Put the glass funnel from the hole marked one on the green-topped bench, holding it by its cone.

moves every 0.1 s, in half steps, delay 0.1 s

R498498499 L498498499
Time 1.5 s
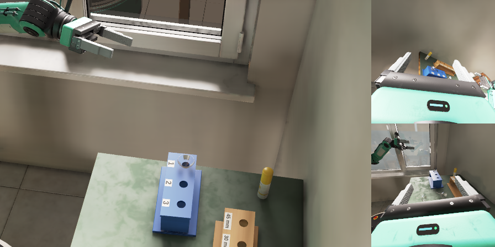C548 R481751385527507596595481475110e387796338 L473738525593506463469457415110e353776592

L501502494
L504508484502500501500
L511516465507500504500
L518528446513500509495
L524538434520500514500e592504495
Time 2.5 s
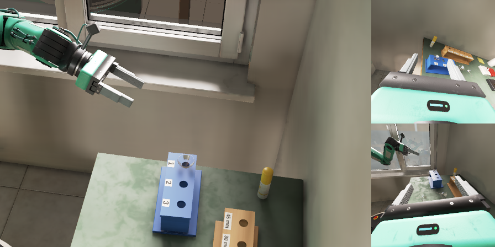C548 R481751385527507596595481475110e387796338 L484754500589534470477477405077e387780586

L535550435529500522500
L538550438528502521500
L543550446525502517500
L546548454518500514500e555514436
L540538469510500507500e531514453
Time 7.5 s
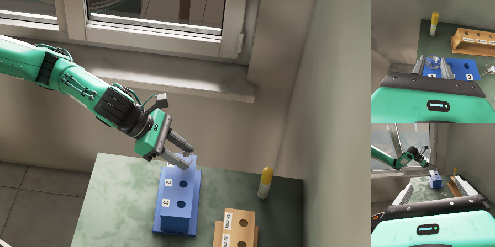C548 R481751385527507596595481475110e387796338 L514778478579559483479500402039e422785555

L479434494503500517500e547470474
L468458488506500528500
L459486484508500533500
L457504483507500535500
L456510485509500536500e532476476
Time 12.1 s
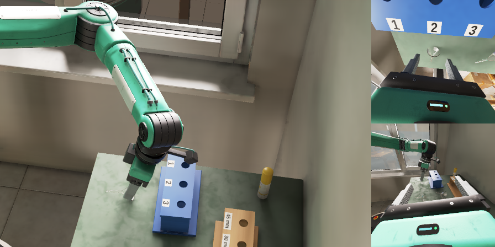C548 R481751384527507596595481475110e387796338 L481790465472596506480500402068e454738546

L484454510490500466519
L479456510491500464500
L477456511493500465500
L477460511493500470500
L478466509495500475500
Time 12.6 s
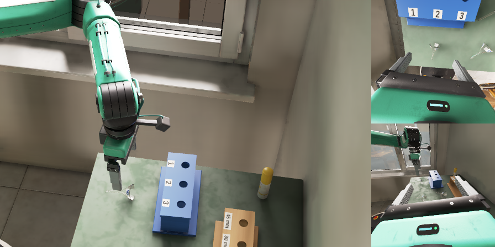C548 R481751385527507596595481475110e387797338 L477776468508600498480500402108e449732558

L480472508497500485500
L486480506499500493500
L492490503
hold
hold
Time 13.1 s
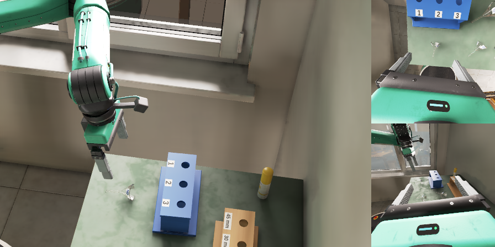C548 R481751385527507596595481475110e387796338 L473770469521598496480500402108e447730562

hold
hold
hold
hold
hold
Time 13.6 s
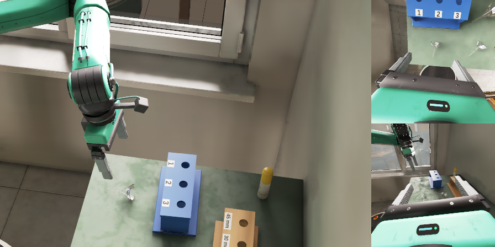C548 R481751385527507596595481475110e387796338 L473770469521598496480500402108e447730562

hold
hold
hold
hold
hold
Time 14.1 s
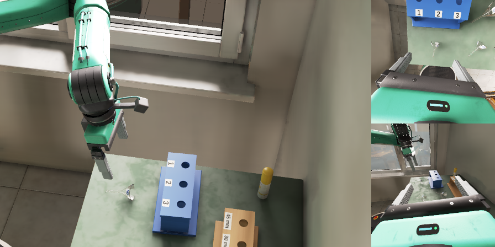C548 R481751385527507596595481475110e387796338 L473770469521598496480500402108e447730562

done
